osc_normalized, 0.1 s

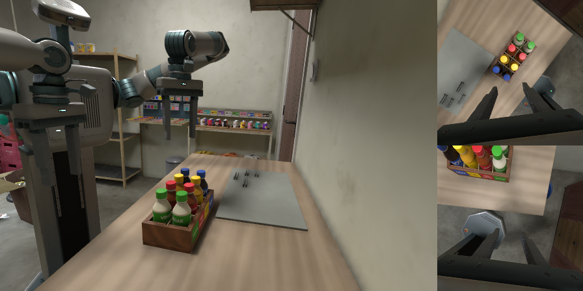R 410 -155 978, 0 0 -100, 40 -92 0, 60. L 505 133 1050, 0 0 -100, -36 -93 0, 70. Base. Camera 978 -325 1180, -56 79 -24, 81 59 4

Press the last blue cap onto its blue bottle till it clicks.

done
